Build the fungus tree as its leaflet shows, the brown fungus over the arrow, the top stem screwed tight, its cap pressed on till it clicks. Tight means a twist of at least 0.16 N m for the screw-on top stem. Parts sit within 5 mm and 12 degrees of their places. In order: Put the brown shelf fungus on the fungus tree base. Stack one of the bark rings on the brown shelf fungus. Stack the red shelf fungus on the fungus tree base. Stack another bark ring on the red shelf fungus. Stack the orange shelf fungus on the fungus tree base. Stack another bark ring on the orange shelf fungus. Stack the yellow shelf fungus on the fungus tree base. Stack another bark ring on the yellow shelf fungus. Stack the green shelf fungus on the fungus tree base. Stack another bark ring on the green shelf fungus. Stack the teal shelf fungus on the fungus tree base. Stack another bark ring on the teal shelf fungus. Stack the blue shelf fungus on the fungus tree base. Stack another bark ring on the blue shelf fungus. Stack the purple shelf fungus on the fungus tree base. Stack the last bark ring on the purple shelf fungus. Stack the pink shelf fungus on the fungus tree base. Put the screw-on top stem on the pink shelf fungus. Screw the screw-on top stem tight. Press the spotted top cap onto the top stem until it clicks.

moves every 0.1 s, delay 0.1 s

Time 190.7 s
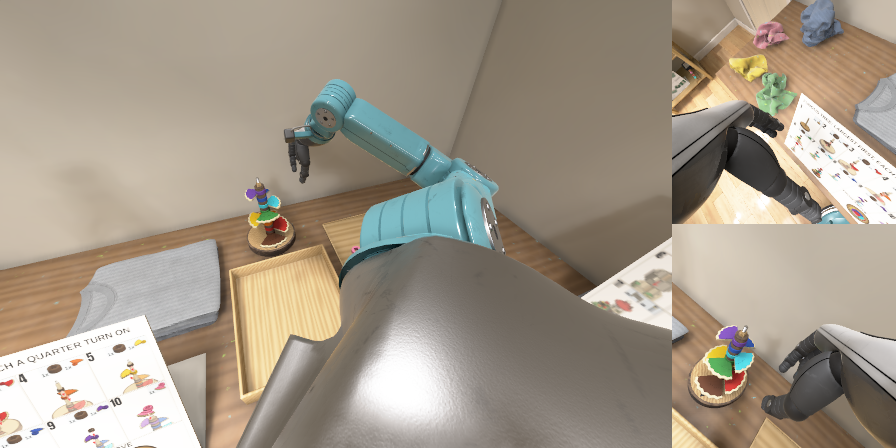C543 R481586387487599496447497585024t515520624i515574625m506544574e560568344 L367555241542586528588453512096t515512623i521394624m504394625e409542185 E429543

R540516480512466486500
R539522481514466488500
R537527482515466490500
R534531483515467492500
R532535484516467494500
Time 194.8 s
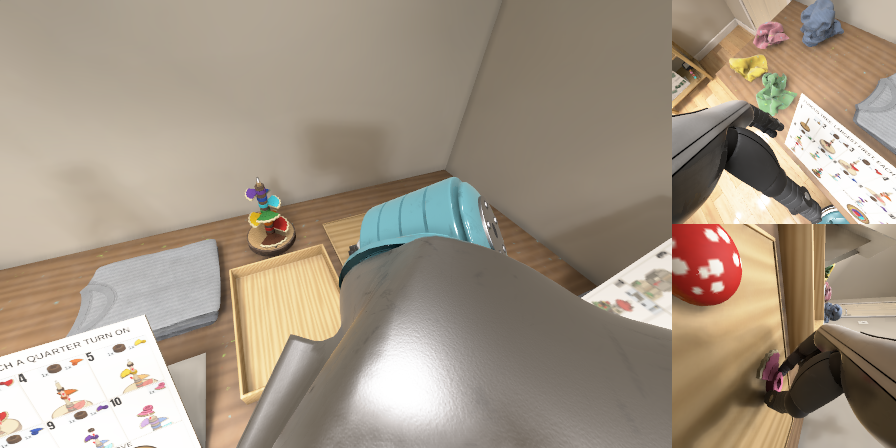C543 R519651381465577554415497448013t515526624i516566625m507544567e571595305 L367555241542586527588453512096t515512623i521394624m504394625e409542185 E429543

R493472509
R487464517
R478460528m500501499
R471459536
R466459540
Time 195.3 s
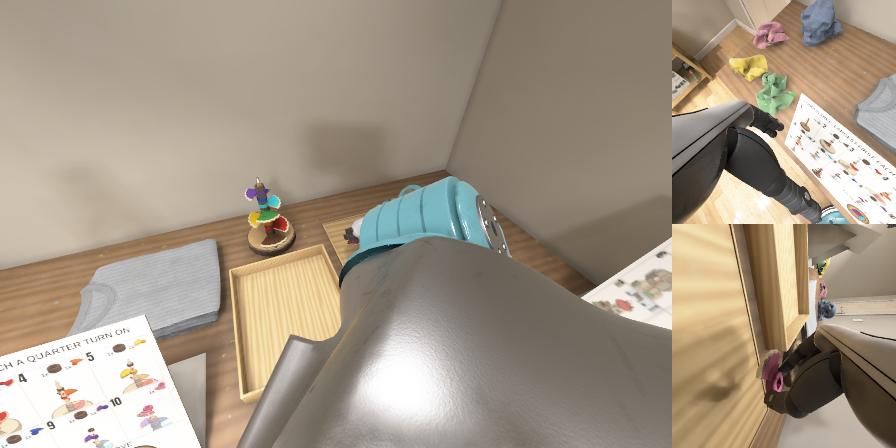C543 R514636388465577554415498448014t515526624i515566625m507544564e572590312 L367555241542586527588453512096t515512623i521394624m504394625e409542185 E429543

R463460539
R460459534e482479542
R458456527
R457454520501499500500
R456453514501498500500
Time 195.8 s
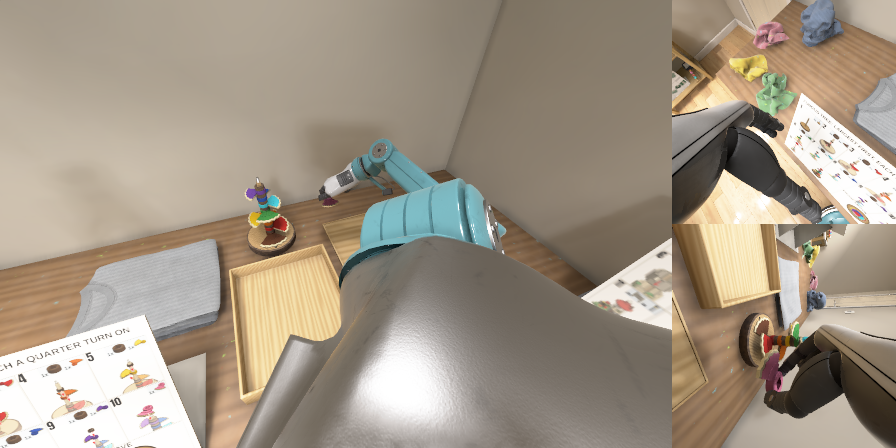C544 R494614407465577554415497448014t515526624i515566625m507545563e563580334 L367555241542586527588453512096t515512623i521394624m504394625e409542185 E429543

R454454505500497500500
R451457497500497501500
R449464485500497501500e485476519
R449472475t500510498i502490498
R451481466500498500500t500512497i502488497
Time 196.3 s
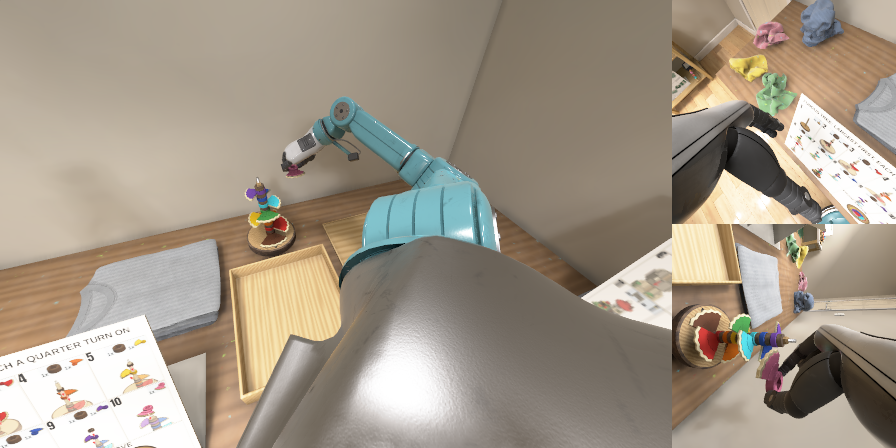C544 R468592407463577552417498444014t515526624i515566625m507545563e553568348 L367555241542586527588453512096t515512623i521394624m504394625e409542185 E429543

R456489464500497501500t501515497i502486496
R468495469500498501500t501517496i502484495
R480499478t502519495i502482494
R491500489t502520494i503480493
Rt501514496i501486496
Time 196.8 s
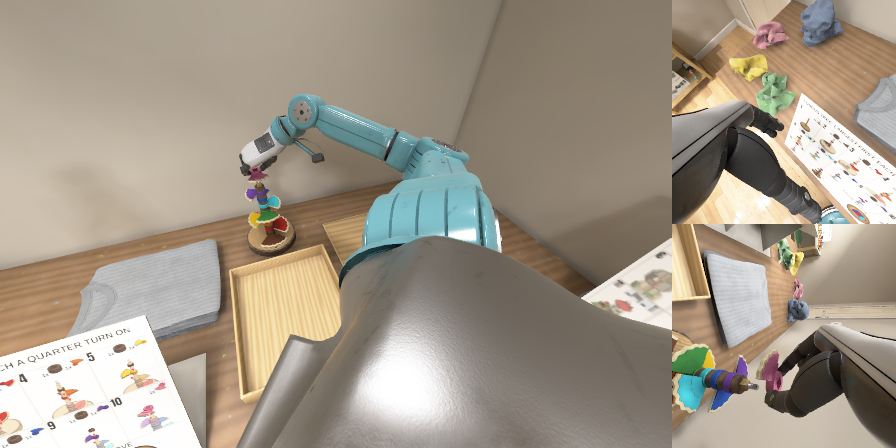C543 R449586392462577551418498442013t515527624i516566625m507545563e548561353 L367556241542586527588453512096t515512623i521394624m504394625e409542185 E429543

Rt501508498i501492498m500501499
R500501500
R500501501
R501502508
R501504515e497494503
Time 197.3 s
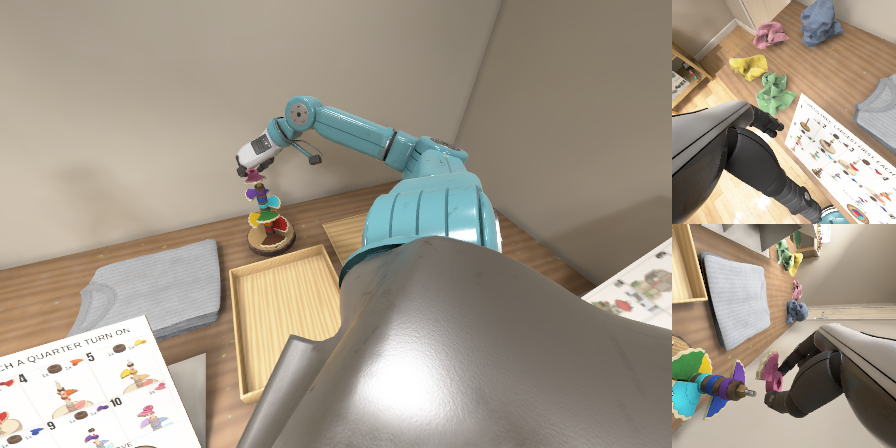C543 R448586391461577551419497442014t515526624i516566625m507546562e548560353 L367555241542586527588453512096t515512623i521394624m504394625e409542185 E429543

R501509513e497494503
R500513508
R500514503
R500513501
R500513500
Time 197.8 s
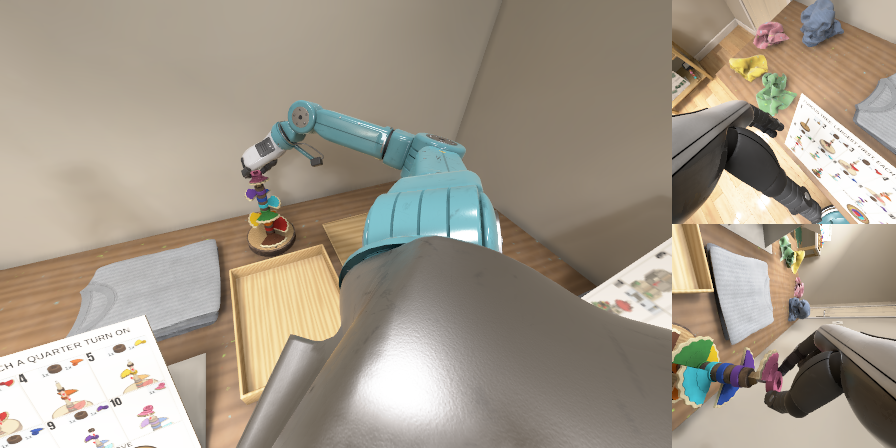C543 R448591396461577551419497442014t515526624i516566625m507546562e547559354 L367555241542586527588453512096t515512623i521394624m504394625e409542185 E429543

R500512500
R500511500
R500510500
R500507500
hold
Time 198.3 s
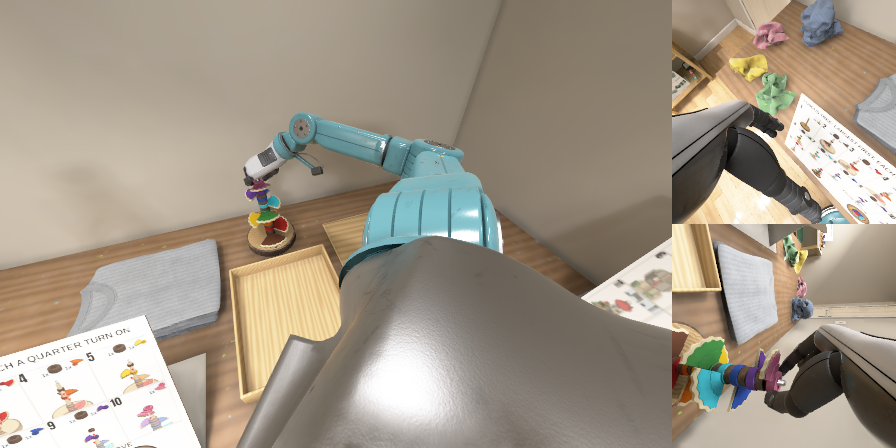C543 R448597396461577551419497442014t515527624i516566625m507546562e547561353 L366555241542586527588453512096t515512623i521394624m504394625e409542185 E429543

hold
Rt501507498i501493498
Rt500502499i500497499
R500501500t500499500i500501500
Rt500499500i500501500
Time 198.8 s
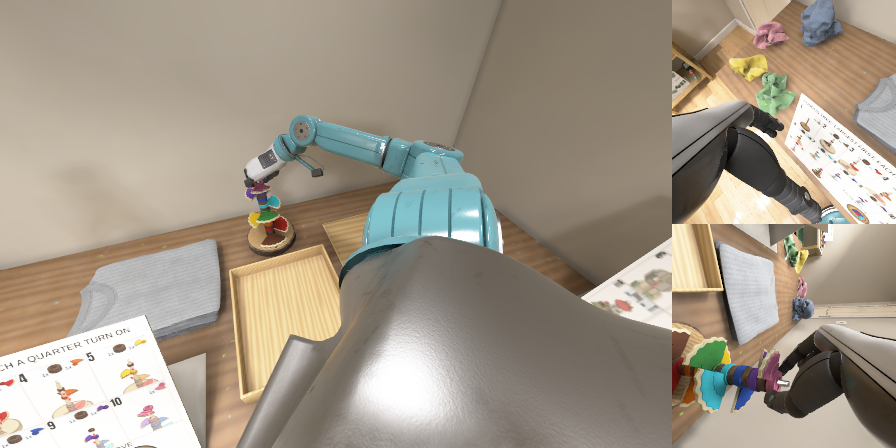C543 R448598396461577551419497442015t515526624i516567625m507546562e547562353 L367555241542586527588453512096t515512623i521394624m504394625e409542185 E429543

Rt500498500i500502500
Rt500498500i500502500
Rt500495500i500505500m500499502
Rm500498506
Ri499503500m500498507
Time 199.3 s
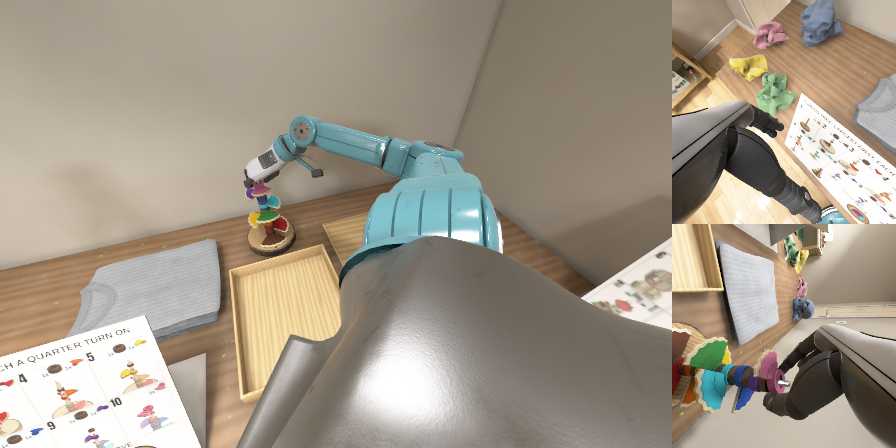C543 R448598396461577551419497442020t515523624i516570625m507545563e547562353 L367555241542586527588453512096t515512623i521394624m504394625e409542185 E429543

Rm500499507
Rm500500506
Ri500501500
hold
Rm500500501
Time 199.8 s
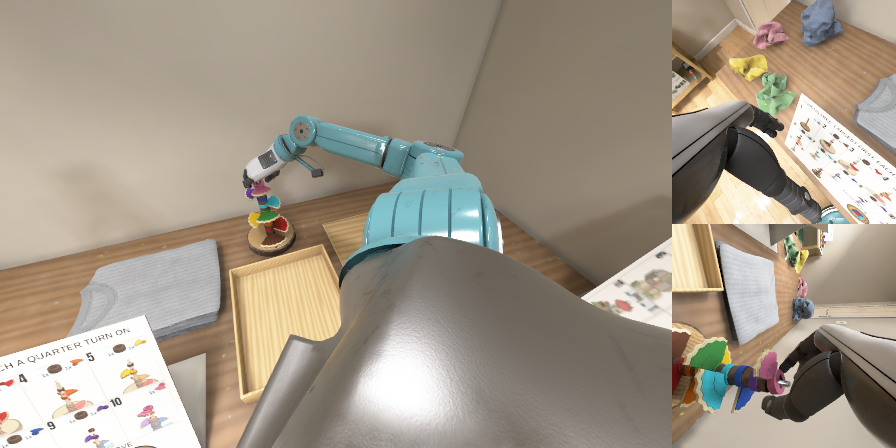C543 R448598396461577551419497442024t515520624i515574625m507543573e547562353 L367555241542586527588453512096t515512623i521394624m504394625e409542185 E429543

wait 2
R503495496t500498500i500502500
R507490492
R511484487500499500500
R514480486
R513482490
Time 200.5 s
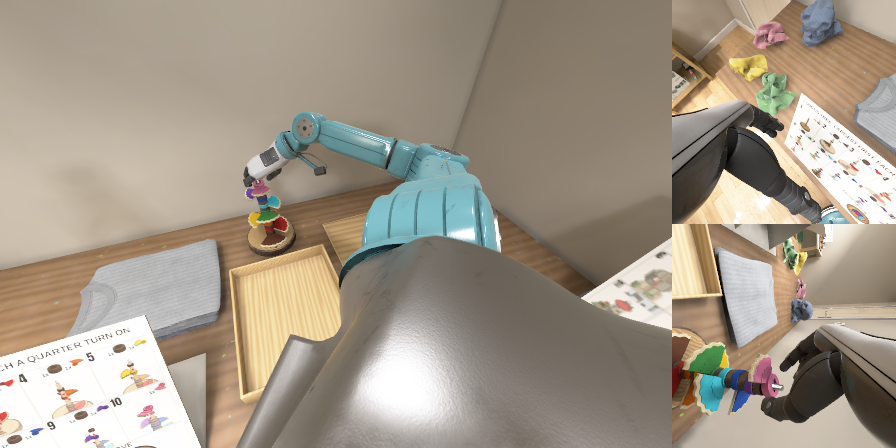C543 R451594393461576551419497442026t515518624i515576625m507543574e550563351 L367555241542586527588453512096t515512623i521394624m504394625e409542185 E429543

R510487495
R505493498
hold
hold
hold
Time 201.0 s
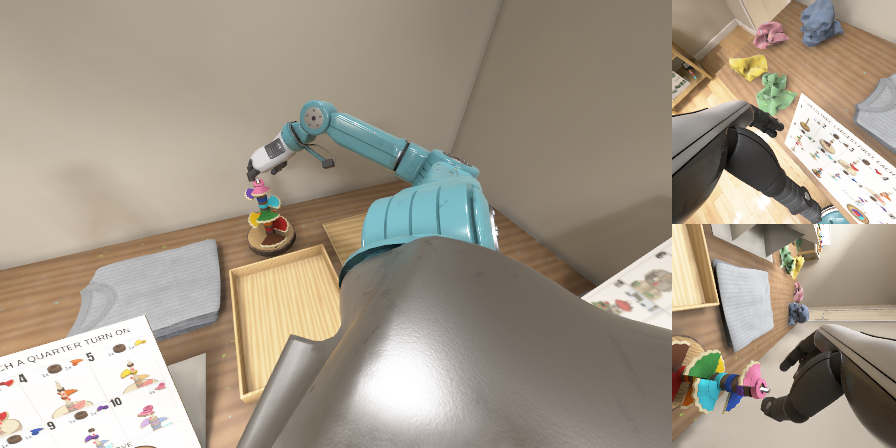C543 R455588390460576551419497441026t515518624i515576625m507543574e553565349 L367555241542586527588453512096t515512623i521394624m504394625e409542185 E429543

Rt500498500i500502500m500500501
Rt500492502i501509502m499501512
Rt500482501i504518501m498510532
Rt501477500i505524499m499538546
Rt501478497i506517498m501559536
Ri505511497m502544517
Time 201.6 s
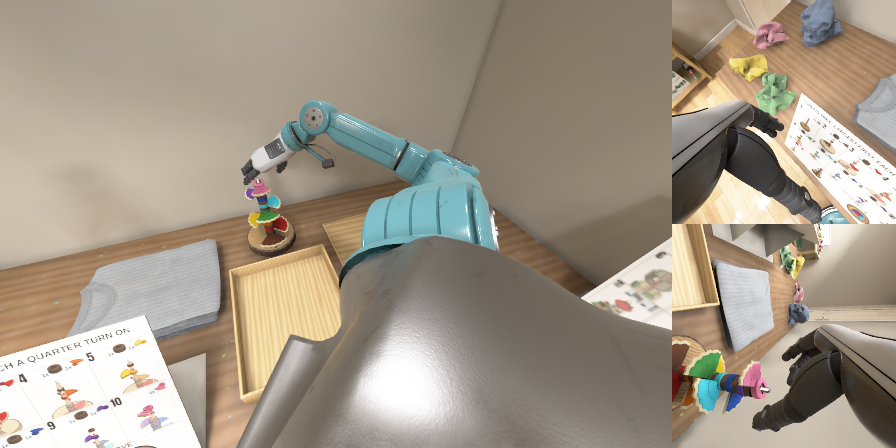C543 R455588390460576551419497441070t515497625i519599626m504565617e553565349 L367555241542586527588453512096t515512623i521394624m504394625e409542185 E429543

Ri504505499m501525502
Rt500498500m500511500
hold
R503498501500501500500t500511502i500492501m500494500
R510494504500503499500t500516502i500486502m500489500
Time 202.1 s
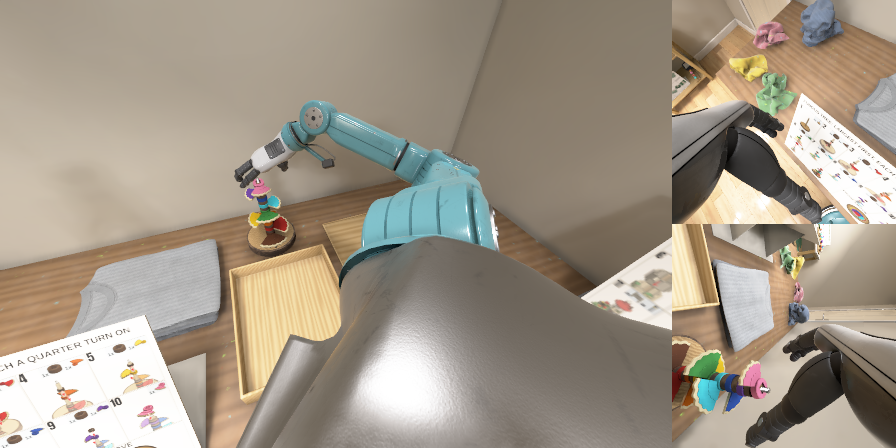C543 R455588390461576551419497441096t516488623i524606624m506605626e553565349 L367555241542586527588453512096t515512623i521394624m504394625e409542185 E429543

R520492507499506499500t499515501i500486501m500489500
R533493512496514498500t499511500i500489500m500489500
R544496517494522496500t500510500i500490500m500488500
R550498520491531496500t500511500i500490500m500488500
R551500521489536497500t500510500i500490500m500489500
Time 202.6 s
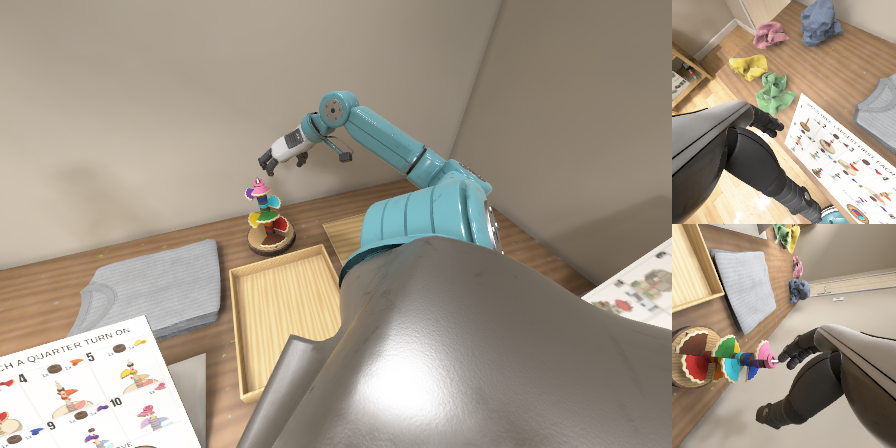C543 R472585396477581554407498463061t515509625i524585626m506585626e558569345 L367555241542586528588453512096t515512623i521394624m504394625e409542185 E429543

R551503522488538498500t500503499i500499499m500499499e514503489
R551506523488539499500t500498500i500499500m500499500
R552510523488539500500t500502500i500497500m500497500
R551515522489539502500t500507499i499494499m500495499
R549521521490539504500t500501500i500499500m500499500
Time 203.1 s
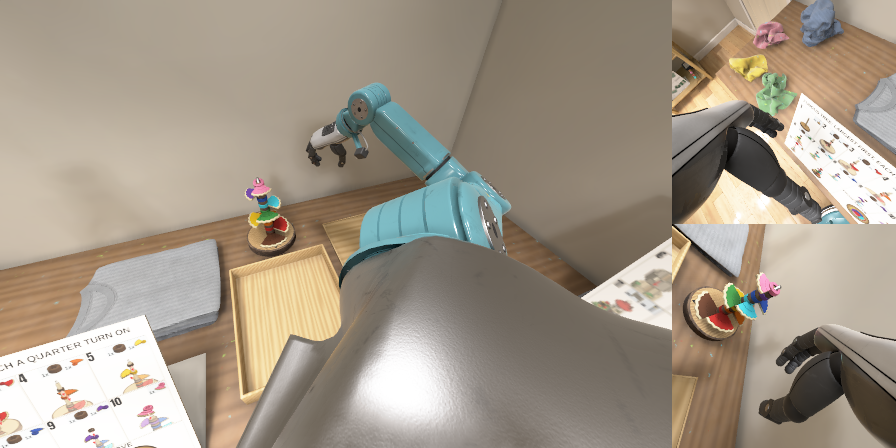C543 R500589407511592538405498531047t515516625i524578626m506578625e565572339 L367555241542586528588453512096t515512623i521394624m504394625e409542185 E429543

R547527521490539506500t500499500i500500501m501500500
R546532520491538507500t500499500i500501500
R544536519492538508500i500499500m500499500
R541540518493539509500
R538543517495539510500e494516492
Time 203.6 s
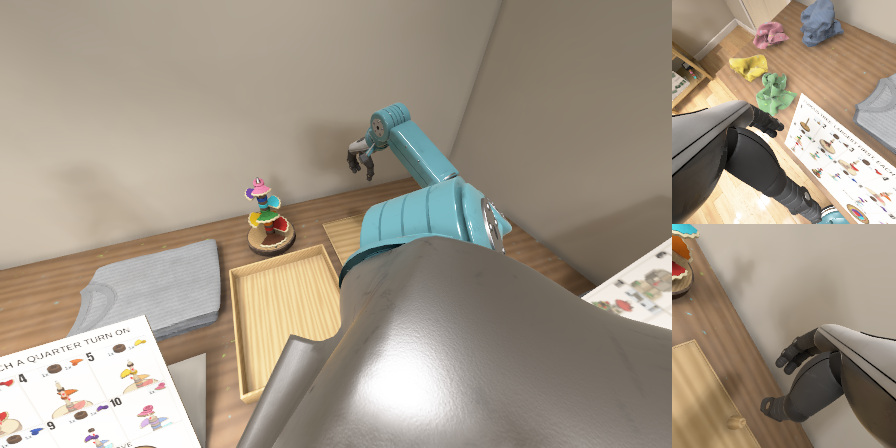C543 R525605417516598510448499585044t515518624i524576625m506577625e566578334 L367555241542586528588453512096t515512623i521394624m504394625e409542185 E429543

R537546516497538511500
R535549515498534510500
R531552514499526507500
R523549512501516504500
R511539508501508502500
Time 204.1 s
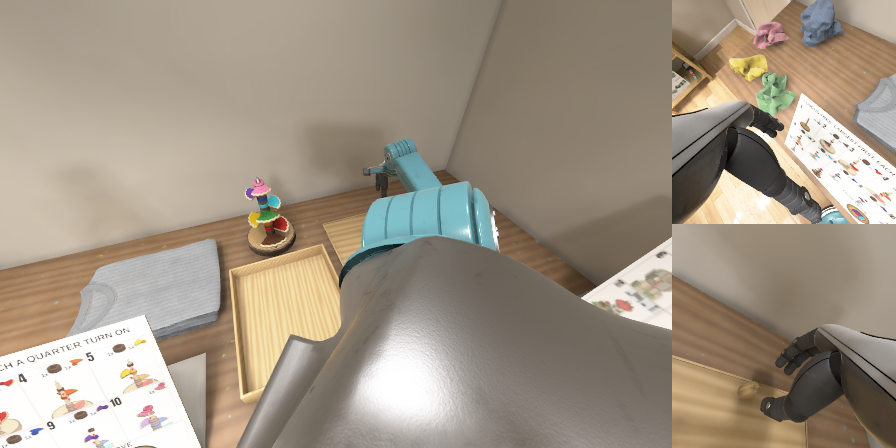C543 R542629424501600499504501600043t515518624i524576626m506576625e561587331 L367555241542586527588453512096t515512623i521394624m504394625e409542185 E429543

R502526504
hold
R499504500
hold
hold
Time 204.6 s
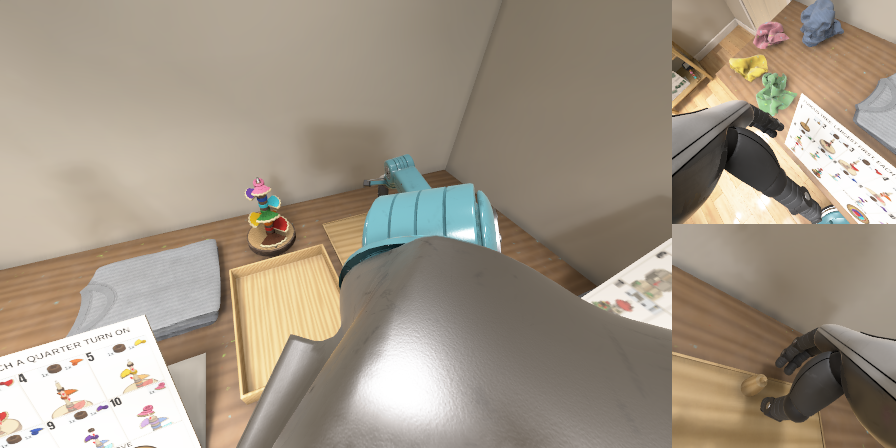C543 R544639426500600500508500600043t515518624i524576626m506576625e557589331 L367555241542586527588453512096t515512623i521394624m504394625e409542185 E429543

R493506502
R488513504
R491519503
R497523501t500502500i500497500m500498500
R499521500500499500500t500508500i500491500m500492500
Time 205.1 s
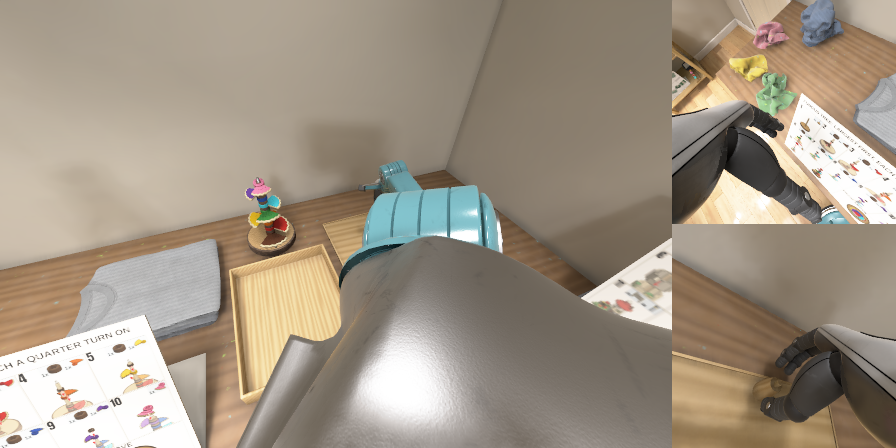C543 R541645427500600500508500600043t515518624i524576626m506576625e554590332 L367555241542586527588453512096t515512623i521394624m504394625e409542185 E429543

R500515500t500511500i500487500m500489500
R500507500t500511500i500487500m500488500
Rt500510500i500494500m500489500
Rt500498500i500499499m500495500
Rt500503499i499495499m500499499
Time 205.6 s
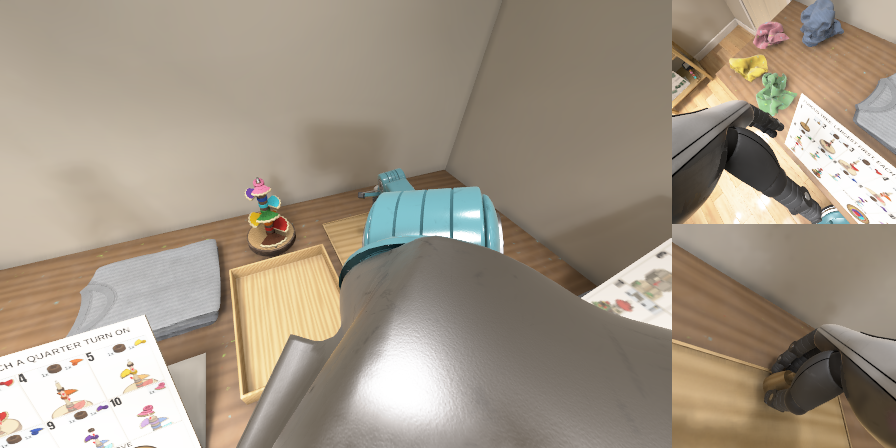C543 R540650427500600500507500600021t515527625i524564626m506563626e552591332 L367555241542586527588453512096t515512623i521394624m504394625e409542185 E429543

Rt501512496i499492498m500497497
Rt501516496i499492498m500496498
Rm500495498
Ri498491497m500494498
Rt502514496
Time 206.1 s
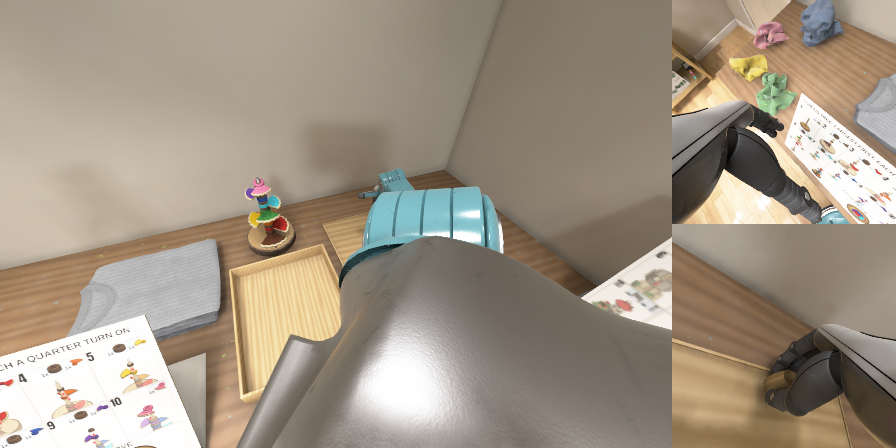C543 R541650427500600500507500600019t515528624i524562626m506563625e552591332 L367555241542586527588453512096t515512623i521394624m504394625e409542185 E429543

Rt502515496
R500499500m500494498
R498492500t502516495m499493497
R495483499i498491497
R485475495501498500500i498490497
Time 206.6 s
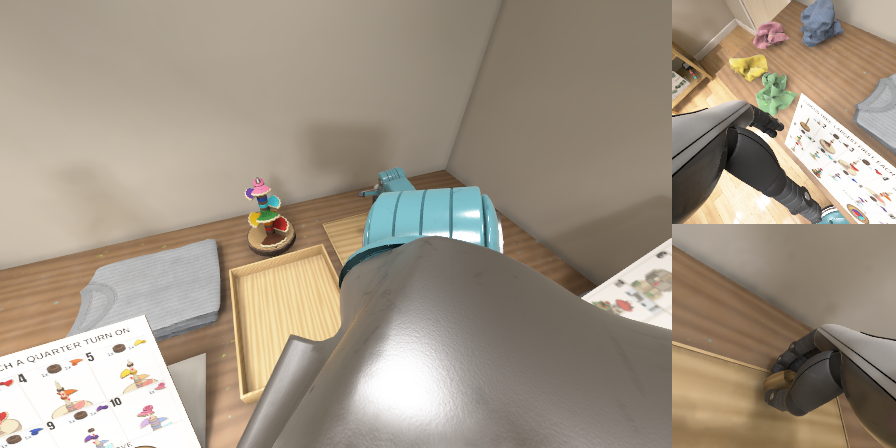C544 R540648427500600500507500600019t515529624i524562626m506563625e552591332 L367555241542586527588453512096t515512623i521394624m504394625e409542185 E429543

R472471491500496500500t502516495
R457472486500489500500t502518495m500493497
R445476482500483500500t502519494i498488496m500492497
R440477480499480500500t501519494
R440474480499479500500e498494508
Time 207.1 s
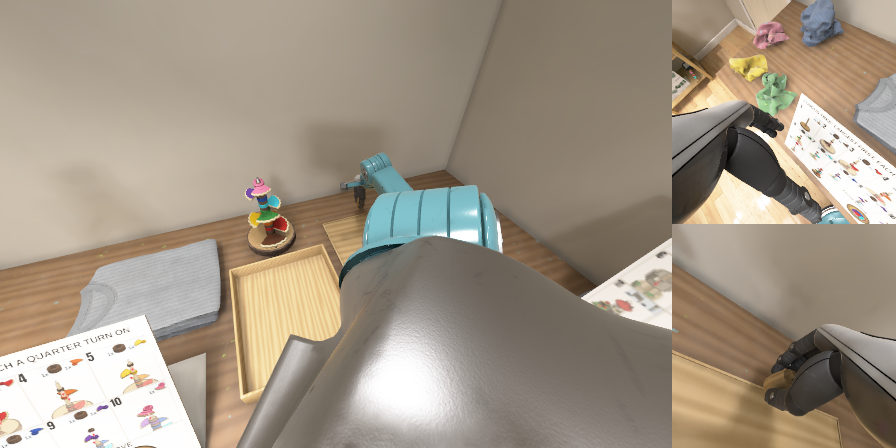C543 R520634420501600501489499599018t516529624i524562626m505562625e554592330 L367555241542586527588453512096t515512623i521394624m504394625e409542185 E429543

R445466482499478501500
R451458484499480501500
R458449487500485501500
R462445488500491500500
R463443488
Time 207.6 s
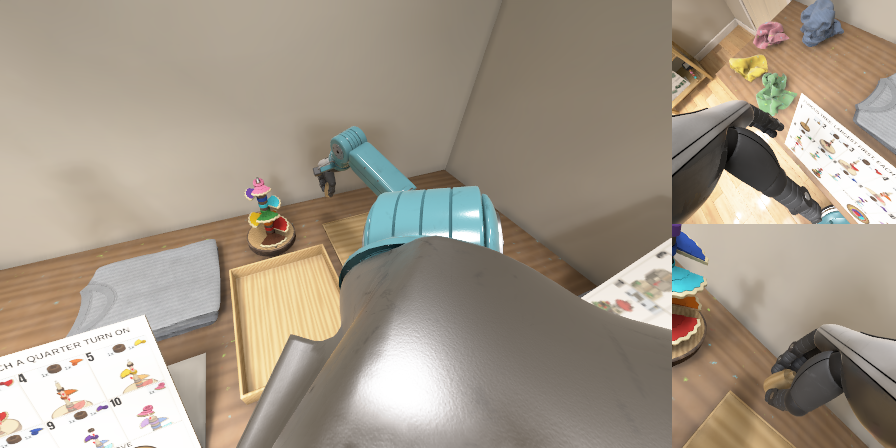C543 R494613411500600501458499591018t515529624i524562626m505562625e552587336 L367555241542586527588453512096t515512623i521394624m504394625e409542185 E429543

R461446487
R455453485499500501500
R449462484
R445473482
R447483482
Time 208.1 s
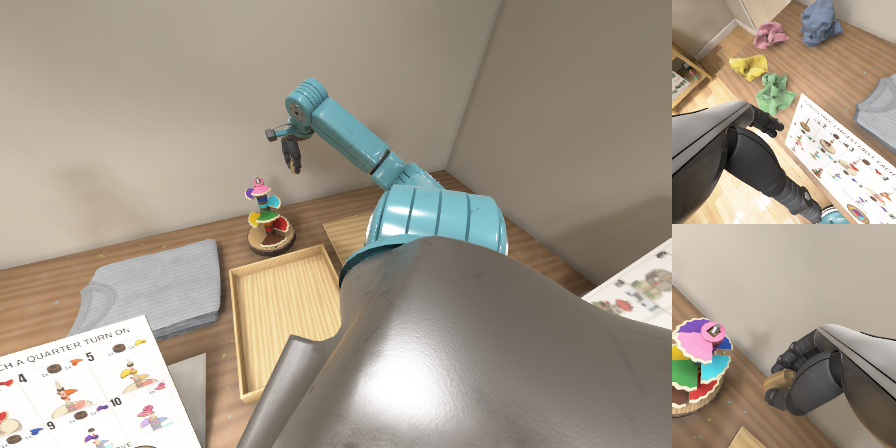C543 R471589403501600500456500590018t515529624i524562626m505562625e541573350 L367555241542586527588454512096t515512623i521394624m504394625e409542185 E429543

R458491486
R472496491e482491506
R486500496e492497502
R495500499
hold
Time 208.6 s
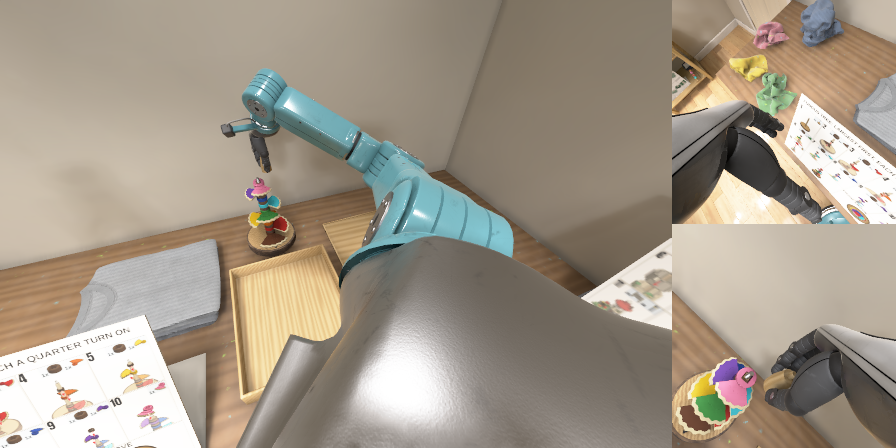C543 R455585398500600500457500590018t515529624i524562626m505562625e530565356 L367555241542586527588453512096t515512623i521394624m504394625e409542185 E429543

hold
hold
hold
R495501499
R489501498
R486500498
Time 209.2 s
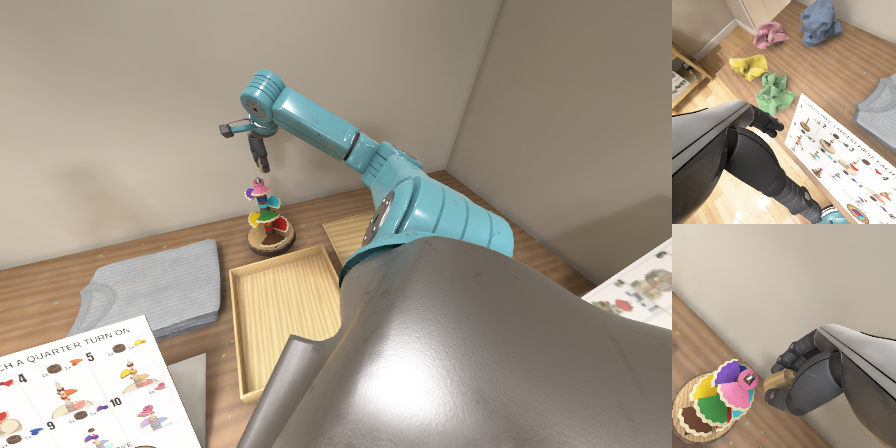C543 R453585398500600500456500590018t515529624i524562626m505562625e529565356 L367555241542586527588453512096t515512623i521394624m504394625e409542185 E429543

R486500498
R488502498
R491505499
R495506500t500519494
R498507500
